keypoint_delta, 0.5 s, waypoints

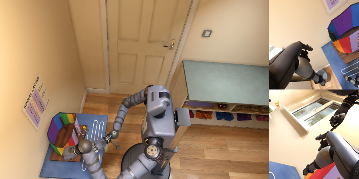R -214 1424 498, -77 47 -44, -18 -81 -56, 72, tips 15 -12 123, 15 106 124, 6 44 74, -10 40 66, -22 39 59. L -291 1229 423, 0 100 0, 100 0 -3, 72, tips 15 12 123, 15 -106 124, 6 -43 74, -10 -40 66, -22 -39 59. Base. Camera 1600, 6 79 61, 100 -7 0

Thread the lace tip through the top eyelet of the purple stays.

R504523501541523479498529515t500500500i500500500m500500500r500500500l500500501 L500500500496500500505500500t500500500i500500500m500500500r500500500l500500501
